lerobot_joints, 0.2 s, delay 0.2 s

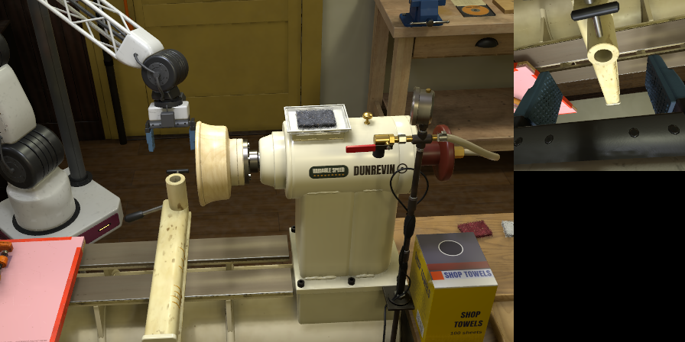R joints -20 -16 18 119 -17 53 75, 547 144 1119, 19 -18 -97, 71 71 0, 93. Camera 1641 -670 1992, -57 58 -58, 73 68 -3
{"j1.pos": -19.9, "j2.pos": -16.3, "j3.pos": 18.2, "j4.pos": 119.4, "j5.pos": -17.1, "j6.pos": 53.2, "j7.pos": 74.7, "grip.pos": 99}

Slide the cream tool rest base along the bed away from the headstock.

{"j1.pos": -22.0, "j2.pos": -17.5, "j3.pos": 16.9, "j4.pos": 118.9, "j5.pos": -16.5, "j6.pos": 56.9, "j7.pos": 75.6, "grip.pos": 99}
